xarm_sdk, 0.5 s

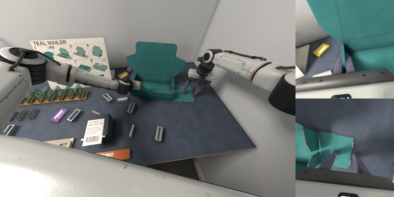R 626 -167 16, 0 8 -100, 4 -100 -8, 66. L 652 215 20, 81 5 -58, 5 -100 -2, 9. Base. Head 12 52. Camera 141 15 511, 60 13 -79, 21 -98 0
right.set_servo_cartesian([626.0, -166.6, 15.5, -175.4, -0.3, 2.0])
right.set_gripper_position(438)
left.set_servo_cartesian([651.6, 214.8, 20.5, -178.0, -54.5, 1.1])
left.set_gripper_position(60)
base.move(0.0, 0.0, 0.0)
head.move(12.0, 52.1)

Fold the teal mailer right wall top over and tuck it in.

right.set_servo_cartesian([625.5, -150.5, 12.5, -174.9, -0.2, 2.4])
left.set_servo_cartesian([651.9, 216.7, 13.3, -174.8, -56.2, -1.8])
left.set_gripper_position(0)
head.move(11.9, 52.0)
